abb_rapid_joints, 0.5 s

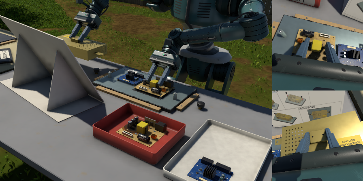R joints 88 79 -91 123 -132 55 58, 515 -338 150, 76 0 -65, 0 -100 0, 43. L joints 87 24 -110 116 -152 82 106, 494 51 50, 76 0 -65, 0 -100 -1, 44. Torso joints 375. Base. Camera 1392 587 520, -74 -51 -44, -58 81 3
T_ROB_R: MoveAbsJ [88.4,79.4,-91.3,123.1,-131.7,55.1,57.5], vmax, fine, tool0;
T_ROB_R: g_MoveTo 43.4;
T_ROB_L: MoveAbsJ [87.4,23.8,-110.1,116.5,-151.9,82.4,106.4], vmax, fine, tool0;
T_ROB_L: g_MoveTo 44.3;
Set_torso [375.2];
Set_base [0.0,0.0,0.0];

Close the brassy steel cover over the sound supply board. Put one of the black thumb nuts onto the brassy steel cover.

T_ROB_R: MoveAbsJ [88.4,79.5,-91.2,123.2,-131.7,55.1,57.5], vmax, fine, tool0;
T_ROB_R: g_MoveTo 33.4;
T_ROB_L: MoveAbsJ [89.0,24.1,-108.8,117.8,-149.5,83.5,105.5], vmax, fine, tool0;
Set_base [-0.2,0.0,0.0];
